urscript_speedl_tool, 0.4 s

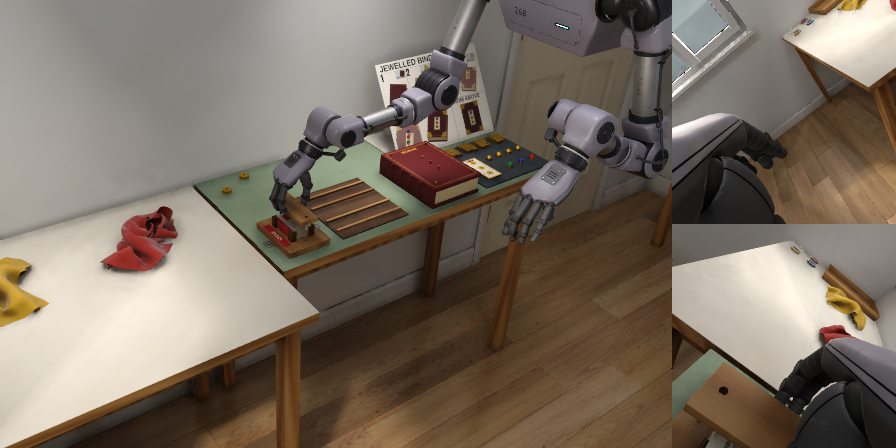R -71 944 1503, 0 100 0, -81 0 -58, 42, tips 15 16 124, 23 73 125, 5 74 125, -12 42 56, -28 40 51. L 423 767 1184, 0 100 0, 81 0 58, 96, tips 15 12 123, 26 -105 124, 5 -106 125, -16 -106 122, -40 -102 103. Base. Camera 1039, 2 55 83, 100 -4 0

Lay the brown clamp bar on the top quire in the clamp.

speedl(in_tool([0.000, 0.000, 0.016, 0.00, 0.00, 0.00]), a=5) # right
rq_move(182) # right
set_thumb([0.000, 0.000, 0.000]) # right
set_index([0.000, 0.000, 0.000]) # right
set_middle([0.000, 0.000, 0.000]) # right
set_ring([0.000, 0.000, 0.000]) # right
set_little([0.000, 0.000, 0.000]) # right
speedl(in_tool([0.000, 0.000, 0.000, 0.00, 0.00, 0.00]), a=5) # left
rq_move(0) # left
set_thumb([0.000, 0.000, 0.000]) # left
set_index([0.000, 0.000, 0.000]) # left
set_middle([0.000, 0.000, 0.000]) # left
set_ring([0.000, 0.000, 0.000]) # left
set_little([0.000, 0.000, 0.000]) # left
set_base([0.000, 0.000, 0.000])
